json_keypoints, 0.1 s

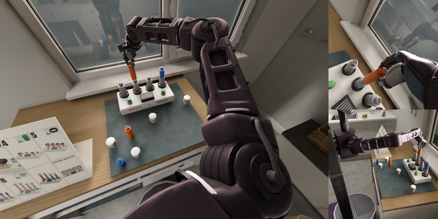R 674 -250 259, 0 0 -100, 100 7 0, 22, tips 13 20 105, 21 55 106, 5 54 105, -8 36 47, -18 35 43. Base. Head -37 51. Camera 133 -57 593, 49 -37 -79, -60 -80 0
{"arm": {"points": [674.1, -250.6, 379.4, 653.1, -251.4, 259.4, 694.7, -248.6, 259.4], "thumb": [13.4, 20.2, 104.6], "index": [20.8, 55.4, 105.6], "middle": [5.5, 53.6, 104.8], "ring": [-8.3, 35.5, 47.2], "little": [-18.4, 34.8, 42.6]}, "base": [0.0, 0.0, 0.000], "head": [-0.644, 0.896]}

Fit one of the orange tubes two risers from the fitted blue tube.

{"arm": {"points": [672.8, -254.0, 373.5, 659.7, -253.2, 253.4, 686.7, -251.4, 253.5], "thumb": [17.1, 48.3, 94.5], "index": [18.0, 39.7, 100.4], "middle": [4.4, 42.6, 100.4], "ring": [-8.4, 34.7, 47.8], "little": [-18.1, 34.9, 42.5]}, "base": [0.1, 0.0, 0.000]}
